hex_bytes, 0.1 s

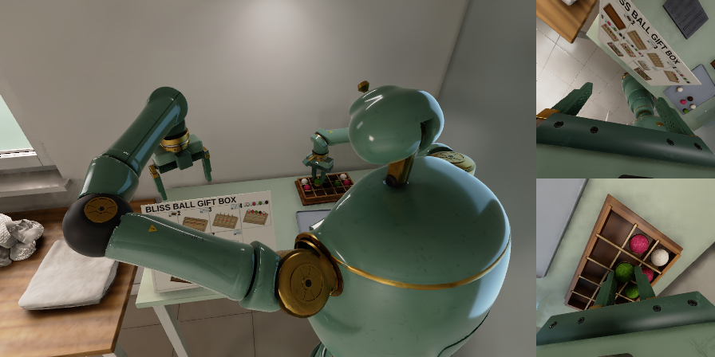R 198 818 1056, 0 100 0, -80 0 60, 31. L -223 458 582, 0 100 0, 81 0 58, 110. Base. Camera 891, -2 61 79, 100 3 0

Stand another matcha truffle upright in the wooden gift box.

7FF804856800800800BF1800800800800800800000800800800
